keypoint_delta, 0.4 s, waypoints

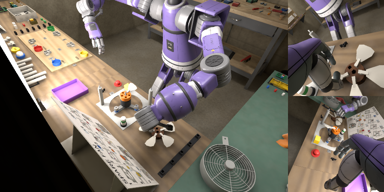R -233 532 926, 0 100 0, 47 0 -88, 70, tips 15 4 125, 24 89 125, 6 89 125, -10 40 66. L 67 662 496, 2 100 7, -17 7 -98, 10, tips 17 -29 106, 18 -65 108, 6 -43 74, -10 -40 66. Base. Camera 727, 3 70 72, 100 -4 0

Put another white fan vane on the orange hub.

R500500500498500504502500496t500500500i500500500m500501500r500500499 L500547501500500501499500501t500500500i500500500m500500500r500500499 B500500500
